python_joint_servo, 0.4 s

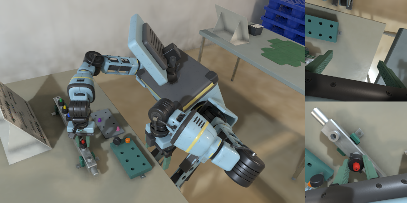R joints 139 12 -107 79 -71 80 2, 558 -35 97, -1 1 -100, 87 -49 -1, 32. L joints 158 63 -93 121 120 -106 62, 381 290 257, 0 1 -100, 0 100 1, 110. Torso joints 329. Base. Camera 783 802 994, -46 -65 -60, -85 52 8
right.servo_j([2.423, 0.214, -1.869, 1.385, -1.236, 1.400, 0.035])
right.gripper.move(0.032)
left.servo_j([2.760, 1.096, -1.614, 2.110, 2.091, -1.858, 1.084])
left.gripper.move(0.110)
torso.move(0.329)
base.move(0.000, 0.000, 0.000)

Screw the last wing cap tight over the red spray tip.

right.servo_j([2.478, 0.187, -1.956, 1.373, -1.156, 1.348, 0.888])
right.gripper.move(0.027)
left.servo_j([2.759, 1.096, -1.615, 2.109, 2.091, -1.859, 1.082])
